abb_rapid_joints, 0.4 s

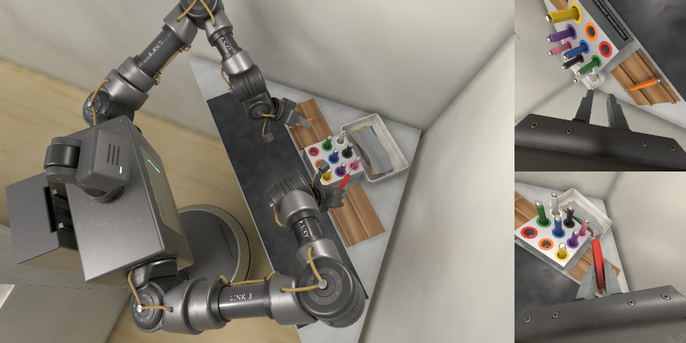R joints 116 22 -113 122 -69 -32 137, 587 -145 1019, 71 6 -70, 57 -63 52, 16. L joints 111 23 -114 119 -56 -34 31, 596 108 991, 68 -20 -71, -30 80 -52, 25. Torso joints 692. Base. Camera 308 -351 1969, 8 35 -93, 93 -37 -6
T_ROB_R: MoveAbsJ [115.8,21.9,-113.1,122.3,-69.3,-32.0,136.5], vmax, fine, tool0;
T_ROB_R: g_MoveTo 15.8;
T_ROB_L: MoveAbsJ [111.1,23.3,-113.8,118.5,-56.2,-33.6,30.8], vmax, fine, tool0;
T_ROB_L: g_MoveTo 24.9;
Set_torso [691.7];
Set_base [0.0,0.0,0.0];

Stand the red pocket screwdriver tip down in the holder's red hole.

T_ROB_R: MoveAbsJ [118.0,23.1,-111.4,123.2,-68.3,-29.1,117.6], vmax, fine, tool0;
T_ROB_R: g_MoveTo 10.2;
T_ROB_L: MoveAbsJ [110.7,24.6,-112.9,120.8,-60.0,-35.0,50.6], vmax, fine, tool0;
Set_base [-0.2,0.0,0.0];
